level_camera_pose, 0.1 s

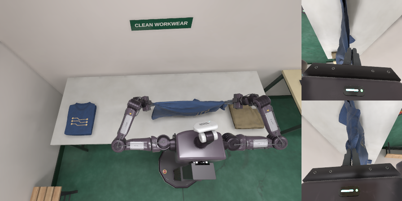R 561 1179 542, -57 78 27, -15 22 -96, 3. L -32 1177 535, 56 78 27, -17 -21 96, 3. Base. Camera 1554, -4 90 44, 100 4 0
R640795385443578527485522404003 L492794384556578527483479596003 B500500500

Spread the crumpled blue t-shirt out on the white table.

R641785386438573530481523404000 L492784384562572530479478595001
